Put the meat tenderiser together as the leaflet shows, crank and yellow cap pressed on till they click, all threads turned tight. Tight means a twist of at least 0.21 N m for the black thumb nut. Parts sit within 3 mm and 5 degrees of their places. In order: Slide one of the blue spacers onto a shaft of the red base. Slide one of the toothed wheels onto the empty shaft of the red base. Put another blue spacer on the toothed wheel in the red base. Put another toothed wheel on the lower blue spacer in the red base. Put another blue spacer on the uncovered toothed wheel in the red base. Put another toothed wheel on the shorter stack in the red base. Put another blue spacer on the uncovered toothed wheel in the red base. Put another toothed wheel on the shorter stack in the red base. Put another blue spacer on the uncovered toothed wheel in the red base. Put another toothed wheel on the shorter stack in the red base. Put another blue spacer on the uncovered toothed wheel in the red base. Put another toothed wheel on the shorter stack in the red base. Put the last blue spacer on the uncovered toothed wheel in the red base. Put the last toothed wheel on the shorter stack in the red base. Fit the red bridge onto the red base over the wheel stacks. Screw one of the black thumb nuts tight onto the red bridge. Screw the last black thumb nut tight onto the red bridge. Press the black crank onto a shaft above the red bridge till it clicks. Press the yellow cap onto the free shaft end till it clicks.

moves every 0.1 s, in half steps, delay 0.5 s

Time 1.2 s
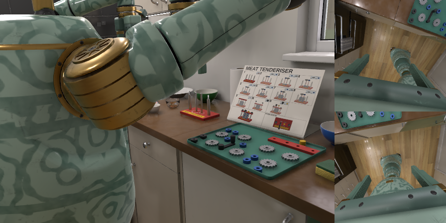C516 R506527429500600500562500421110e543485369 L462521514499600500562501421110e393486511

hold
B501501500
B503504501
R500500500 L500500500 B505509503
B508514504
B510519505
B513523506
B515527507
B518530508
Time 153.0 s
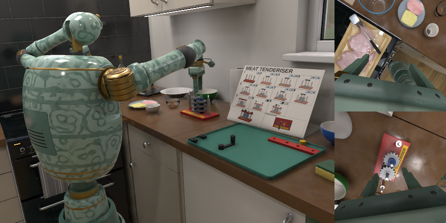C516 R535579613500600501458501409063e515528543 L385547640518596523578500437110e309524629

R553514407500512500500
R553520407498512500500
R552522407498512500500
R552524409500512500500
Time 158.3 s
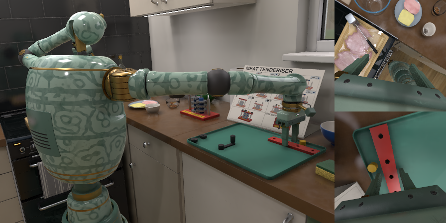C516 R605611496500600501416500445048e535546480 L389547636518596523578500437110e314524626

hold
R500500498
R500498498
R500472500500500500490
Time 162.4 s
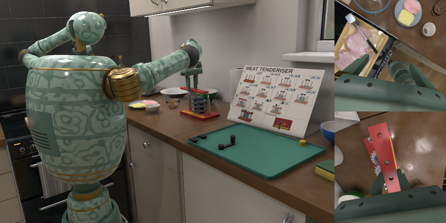C516 R526578615499600501416500445036e517528543 L389547636518596523578500437110e314524626

R500512500
R500514500
R500518498
R500522498
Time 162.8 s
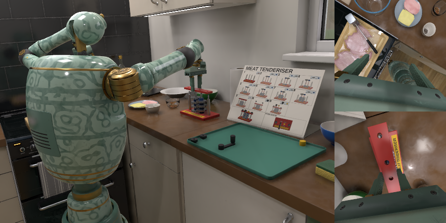C516 R532580618499600501416500445036e513530548 L389547637518596523578500437110e314524626

R498520498
R498514498
R500506500
hold
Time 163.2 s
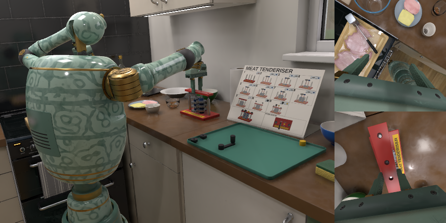C516 R532583618499600501416500445036e513532549 L389547637518596523578500437110e314524626

hold
hold
R500500498500500500510
R500500498500500500508
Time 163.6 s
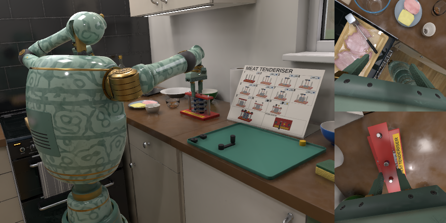C516 R532587618499600501416500445036e514534548 L389547637518596523578500437110e314524626

hold
hold
R500482496
R499454488
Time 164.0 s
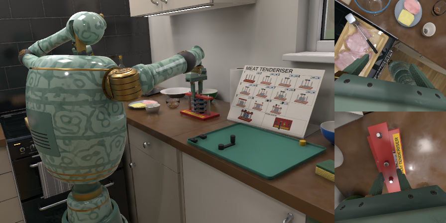C516 R532587618499600501416500445036e513534548 L389547637518596523578500437110e314524626

R498444464
R496462430500498500500
R497482404
R496496394500498502500
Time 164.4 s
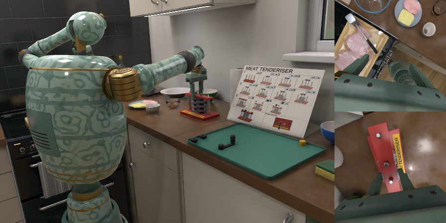C516 R532587618499600500416500445044e513534548 L389547637518596523578500437110e314524626

R494504394
R494516396498498502500e542518396
R494526398e533522403
R494534400498498500500
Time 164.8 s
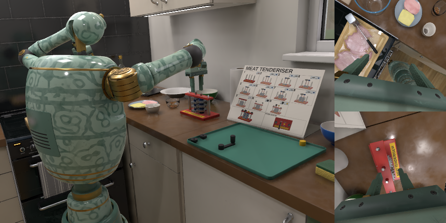C516 R532578608500600501417501444044e520528539 L389547637518596523578500437110e314524626

R494536400
R494536400498498502500
R494538400498498502500
R494538402
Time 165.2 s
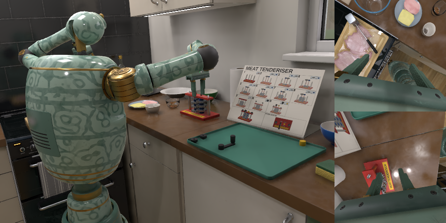C516 R531580586500600501418501443044e532528516 L389546637518596523578500437110e314524626

R494536402498498500500
R494536400
R494538400500498500500
R496540400498498500500
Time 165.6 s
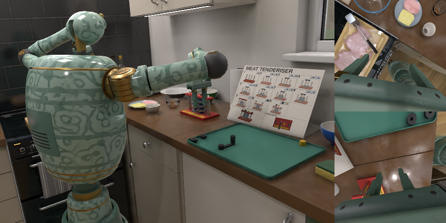C516 R530588565500600501418501442044e536533495 L389547636518596523578500437110e314524626

R496542416498498502500
R495548444
R498542470
R499520490
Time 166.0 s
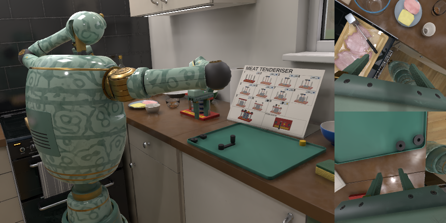C516 R529596544500600501419501441044e534538474 L389547636518596523578500437110e314524626

R500504498
hold
hold
R500512500
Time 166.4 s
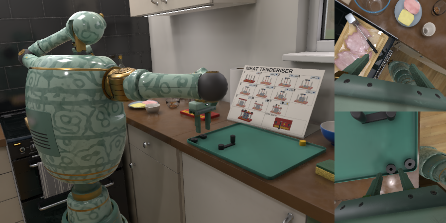C516 R528606528499600501420500440044e527544457 L389546636518596523578500437110e314524626

R502524500
R502524500500498498500
R500514500
R498506500500500500500
hold
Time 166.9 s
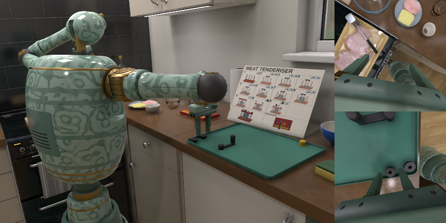C516 R528607528499600501420500440044e527545456 L389546636518596523578500437110e314524626

hold
R500498500500500500479
hold
hold
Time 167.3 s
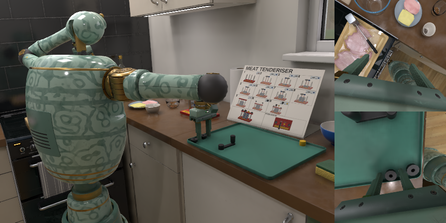C516 R529612528500600500420501440044e527545457 L389547636518596523578500437110e314524626

hold
R500494500
R500468504500500500490
R502440514500498500500
